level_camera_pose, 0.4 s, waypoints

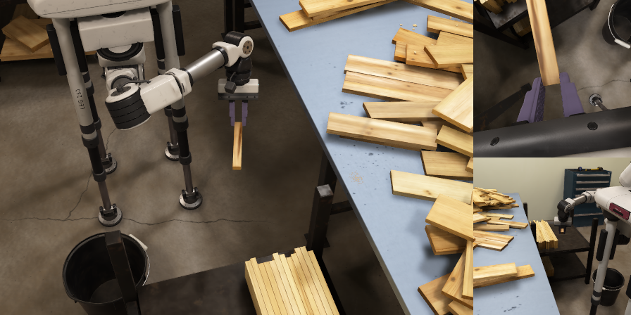R -2 1194 1190, 0 93 -37, -100 1 2, 21. Camera 1973, 0 75 66, 100 1 0
R499798548500593463400501502021

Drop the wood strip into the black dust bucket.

R482828534489594468406500534000
